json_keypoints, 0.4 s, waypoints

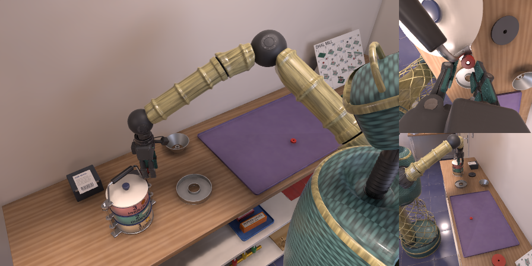R 722 200 208, -1 0 -100, 75 -67 0, 37. Base. Camera -46 583 1087, 59 -49 -65, -65 -76 -3
{"arm": {"points": [723.2, 200.1, 328.2, 701.2, 218.6, 208.3, 743.5, 180.9, 208.2]}, "base": [0.0, 0.0, 0.000]}

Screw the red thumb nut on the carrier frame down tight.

{"arm": {"points": [730.3, 197.1, 328.0, 702.4, 203.3, 208.1, 757.3, 189.4, 208.0]}, "base": [0.0, 0.0, -0.001]}
